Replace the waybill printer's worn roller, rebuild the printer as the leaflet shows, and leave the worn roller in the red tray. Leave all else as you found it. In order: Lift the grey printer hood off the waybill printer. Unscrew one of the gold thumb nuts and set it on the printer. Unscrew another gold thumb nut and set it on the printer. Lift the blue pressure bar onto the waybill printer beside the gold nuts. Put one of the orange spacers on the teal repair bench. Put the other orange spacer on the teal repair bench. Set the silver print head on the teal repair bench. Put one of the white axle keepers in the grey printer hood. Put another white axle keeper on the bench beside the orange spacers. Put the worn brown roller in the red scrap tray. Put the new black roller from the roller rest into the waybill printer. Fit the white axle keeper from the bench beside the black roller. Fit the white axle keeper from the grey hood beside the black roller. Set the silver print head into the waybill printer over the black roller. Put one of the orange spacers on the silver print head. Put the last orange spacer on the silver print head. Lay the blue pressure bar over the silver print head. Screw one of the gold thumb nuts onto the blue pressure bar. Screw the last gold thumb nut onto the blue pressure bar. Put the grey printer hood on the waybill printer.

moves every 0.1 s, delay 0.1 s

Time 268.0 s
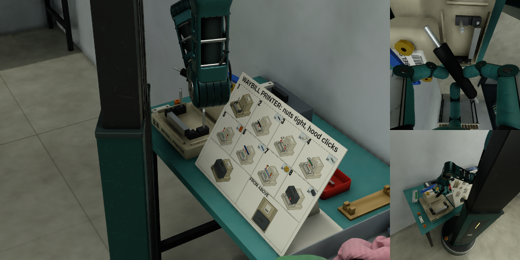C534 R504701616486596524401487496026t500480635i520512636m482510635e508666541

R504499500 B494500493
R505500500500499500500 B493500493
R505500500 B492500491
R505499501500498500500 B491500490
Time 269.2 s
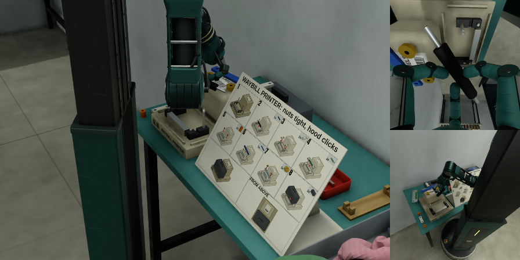C534 R505701615487596524401487498026t500480635i520512636m482510635e494666539

R508499501500497500500 B485500484
R508499501500497500500 B484500483
R509499502501497500500 B484500483
R509500502501497500500 B484500483
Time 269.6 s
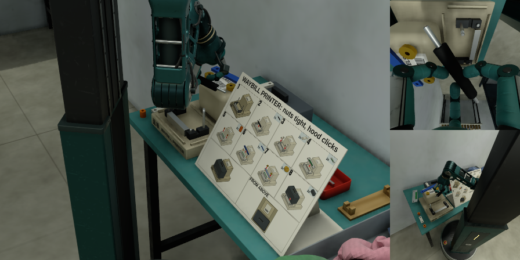C534 R505701615486596524401486499026t500480635i520512636m482510635e486666539

R509500501500497499500 B483500483
R508500501500497499500 B483500482
R508499502500496500500 B483500482
R509499501500496500500 B483500482
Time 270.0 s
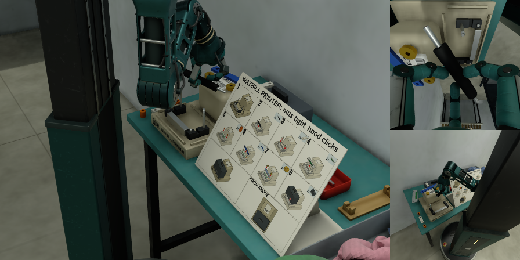C534 R505701615487596525401487499026t500480635i520512636m482510635e478666540

R509500501500497500500 B483500482
R508500501500497500500 B483500482
R508500502500496500500 B483500482
R508499502500497500500 B483500482
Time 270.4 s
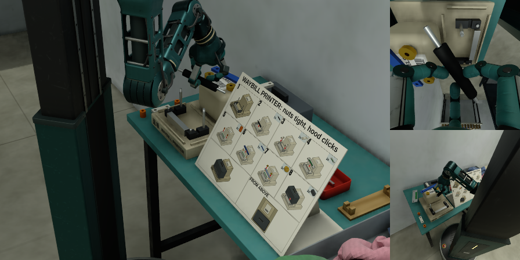C534 R505701614487596525401486499026t500480635i520512636m482510635e471666543

R508499502500497500500 B484500483
R508500502500496499500 B484500483
R508500502500496499500 B485500484
R507499502500497500500 B485500484
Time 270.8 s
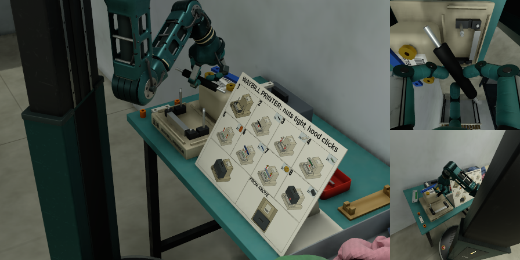C534 R505701614487596525401487498026t500480635i520512636m482510635e464666546

R507499502500497500500 B485500485
R506500502500497500500 B486500485
R505500501500497500500 B487500486
R506500501500497500500 B487500487
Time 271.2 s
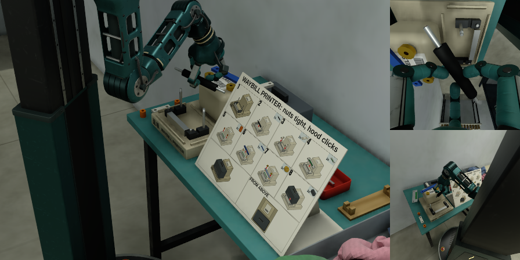C534 R505701614487596525401487498026t500480635i520512636m482510635e459666549

R506500502500497500500 B488500488
R505499502500498500500 B489500489
R504499502500498500500 B490500490
R504500502500498500500 B491500490
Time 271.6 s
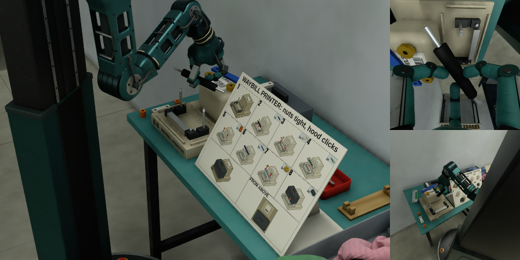C534 R504701615487596524401487498026t500480635i520512636m482510635e455666552

R504500502500498500500 B491500491
R503499501500498500500 B492500492
R502499501500498500500 B493500494
R502500502 B495500495
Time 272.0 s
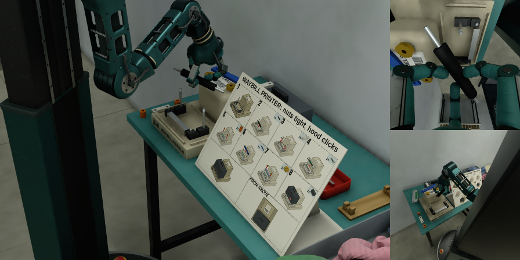C534 R504701615486596524401487497026t500480635i520512636m482510635e453666554

R502500502500499500500 B496500496
R501500501500499500500 B496500496
R501500501500499500500
R499499501500499500500 B499500499
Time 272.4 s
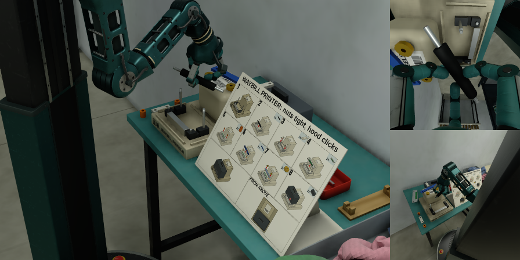C534 R503701615486596524401487497026t500480635i520512636m482510635e451666556

R500499501
hold
R501500499 B500500502
R501500499
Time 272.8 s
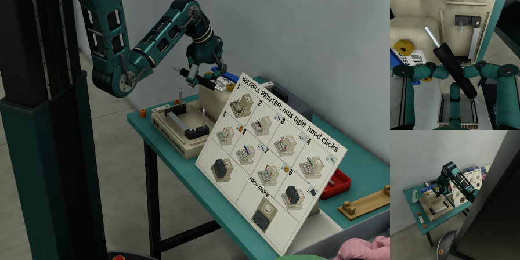C534 R503701616486596524401487496026t500480635i520512636m482510635e451666556

R501500499 B500500503
R501499499 B500500504
R501499499 B500500505
R501500499500501500500 B500500505
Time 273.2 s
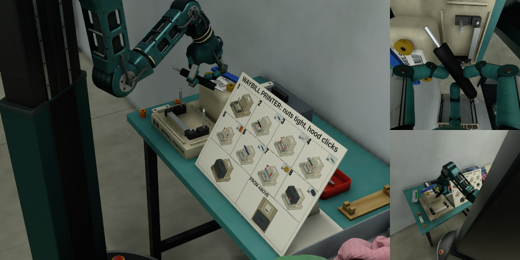C534 R503701616486596524401487496026t500480635i520512636m482510635e451666556

R502500498 B500500506
R502500497500501500500 B500500506
R502499497500501500500 B500500507
R502499496500501500500 B500500507
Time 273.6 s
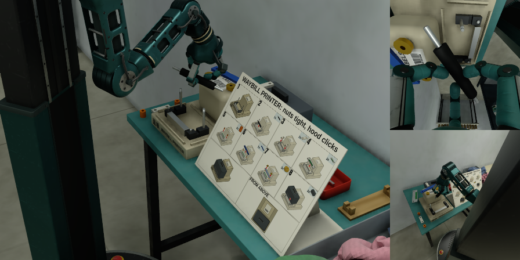C534 R503701616486596524401487495026t500480635i520512636m482510635e451666556

R502500496500502500500 B500500508
R503500496 B500500509
R503499496500501500500 B500500510
R503499496500502500500 B500500510
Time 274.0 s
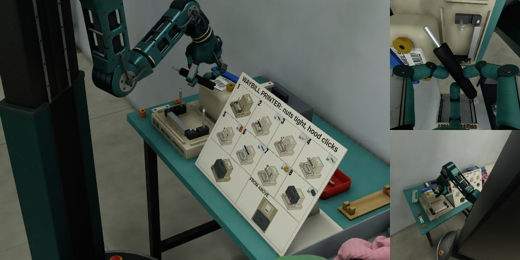C534 R503701617486596524401487495026t500480635i520512636m482510635e451666557

R504500495 B500500511
R504500494500502500500 B500500511
R504500494500502500500 B500500512
R504499494500502500500 B500500513
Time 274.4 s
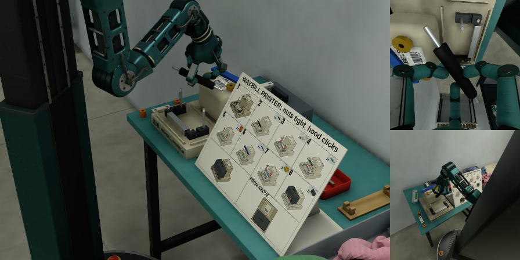C534 R503701617485596524401486495026t500480635i520512636m482510635e451666557

R505499494500503500500 B500500513
R505500494500503500500 B500500514
R505500493500503499500 B500500515
R505499493 B500500515
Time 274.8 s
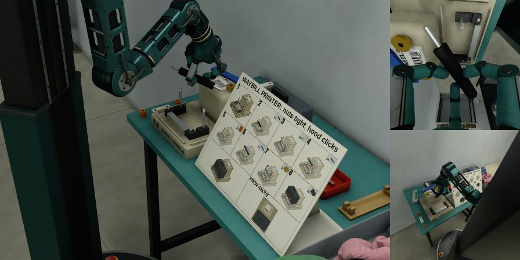C534 R502701617485596524401486494026t500480635i520512636m482510635e451666557

R505499492499503500500 B500500515
R506500492499503500500 B500500516
R506500492500503500500 B500500517
R506500492500503500500 B500500517
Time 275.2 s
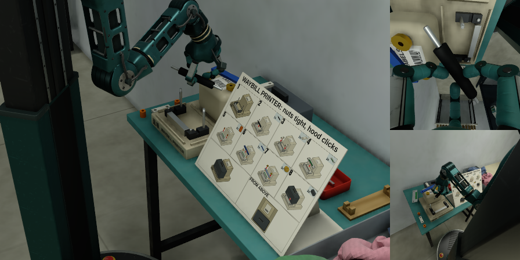C534 R502701618486596524401487494026t500480635i520512636m482510635e451666557

R506500491500503500500 B500500518
R507500491500504500500 B500500518
R507499491500504500500 B500500519
R507499491500504500500 B500500519
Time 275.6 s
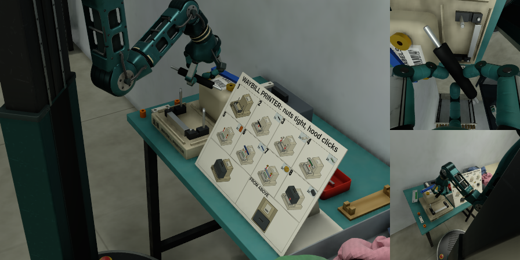C534 R502701618486596524401487494026t500480635i520512636m482510635e450666558

R507500491500504500500 B500500520
R507500490500504500500 B500500520
R508499490500503500500 B500500521
R508499489500504500500 B500500521
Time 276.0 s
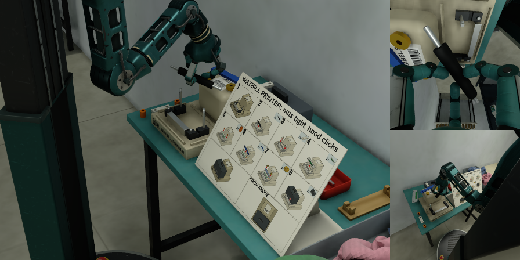C534 R502701618485596524401486493026t500480635i520512636m482510635e450666558

R508500489499504500500 B500500521
R508500489499504500500 B500500521
R508500489500504499500 B500500522
R508500489500504499500 B500500523
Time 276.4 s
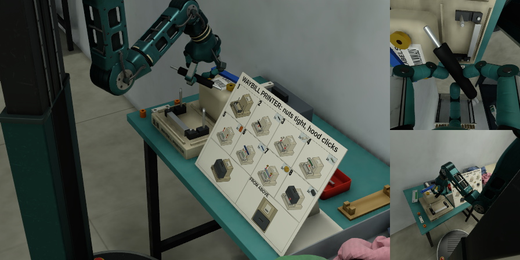C534 R502701618485596524401486493026t500480635i520512636m482510635e450666559

R508500489500505500500 B500500523
R509499489500505500500 B500500523
R509499488500504500500 B500500523
R509500488500504500500 B500500523
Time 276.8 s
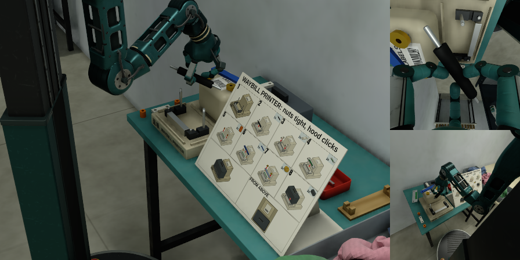C534 R501701618485596524401487493026t500480635i520512636m482510635e449666559

R509500488499505500500 B500500523
R509499488499505500500 B500500524
R509499488500505500500 B500500525
R509500488500505500500 B500500525
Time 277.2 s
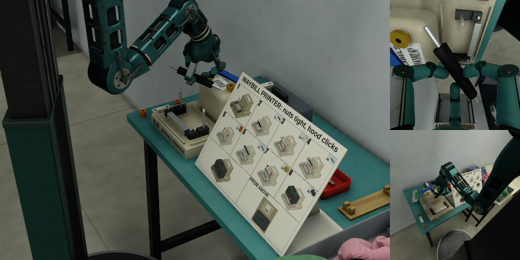C534 R501701618485596524401486493026t500480635i520512636m482510635e448666560

R509500488500505499500 B500500524
R510500487500505499500 B500500524
R510500486500505500500 B500500525
R509500487499504500500 B500500525
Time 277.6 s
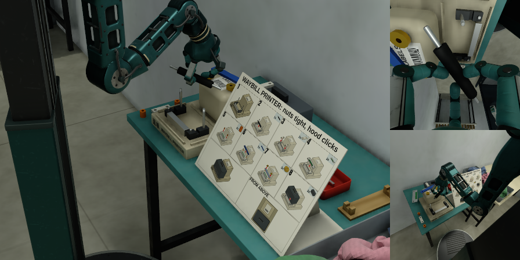C534 R501701619486596524401487493026t500480635i520512636m482510635e447666561

R509500488499505500500 B500500525
R510499488500505500500 B500500525
R510499487500505500500 B500500525
R510500487500505500500 B500500526
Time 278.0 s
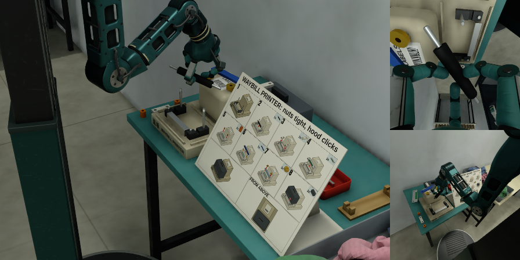C534 R501701619485596524401487492026t500480635i520512636m482510635e446666562

R510500487500505500500 B500500526
R510500487500505500500 B500500525
R510499487499505500500 B500500525
R509499487499505499500 B500500525
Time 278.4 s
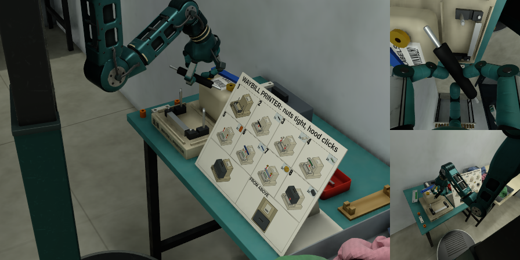C534 R501701619485596524401486492026t500480635i520512636m482510635e445666563

R510500487500505499500 B500500525
R510500487500505500500 B501500525
R509500487500505500500 B500500525
R510500487500505500500 B500500525
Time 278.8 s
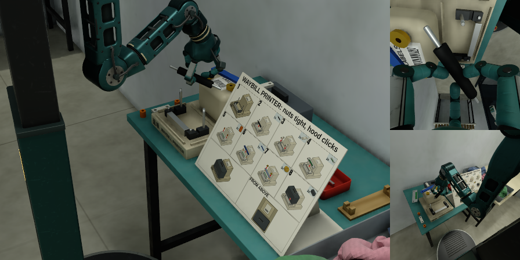C534 R501701619485596524401487492026t500480635i520512636m482510635e444666564

R509500487499505500500 B500500525
R509499487499505500500 B500500524
R510499487500505500500 B500500524
R510500487500505500500 B500500524
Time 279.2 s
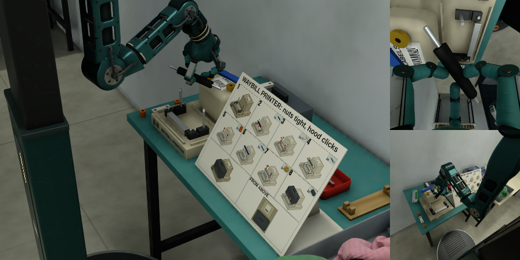C534 R501701619485596524401486492026t500480635i520512636m482510635e443666566

R509500488500505500500 B500500524
R509500488500505500500 B500500524
R509499488500505499500 B500500524
R509500488499505499500 B500500523
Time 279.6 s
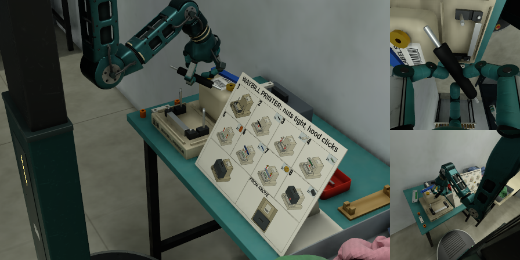C534 R501701619485596524401486493026t500480635i520512636m482510635e442666567

R509500488499504500500 B500500522
R510499488500504500500 B500500522
R509499488500505500500 B500500522
R509500488500505500500 B500500522
